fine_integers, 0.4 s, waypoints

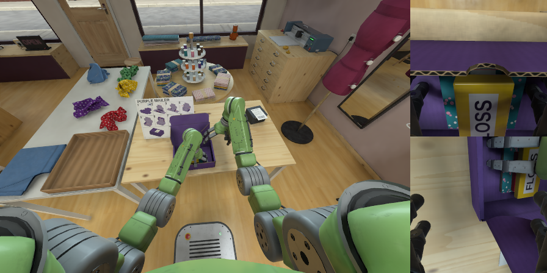R 559 -102 138, -1 26 -97, -5 96 26, 125, tips 18 -70 146, 18 71 147, -18 74 145, -18 -71 147. L 492 28 15, 1 0 -100, -5 100 0, 125, tips 18 70 147, 18 -71 146, -18 -70 146, -18 70 147. Base. Camera 106 -6 774, 61 -4 -79, -7 -100 0
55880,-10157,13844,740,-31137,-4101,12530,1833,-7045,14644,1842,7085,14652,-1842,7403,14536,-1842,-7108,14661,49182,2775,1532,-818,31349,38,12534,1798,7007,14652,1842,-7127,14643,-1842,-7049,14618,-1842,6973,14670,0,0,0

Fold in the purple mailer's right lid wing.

50328,-13027,13768,717,-31056,-4085,12496,1828,-7041,14647,1842,7098,14614,-1842,7104,14608,-1842,-7101,14667,48966,2905,864,-761,31401,70,11014,1753,6602,14759,1842,-6768,14780,-1842,-6852,14717,-1842,6790,14685,0,4,-4
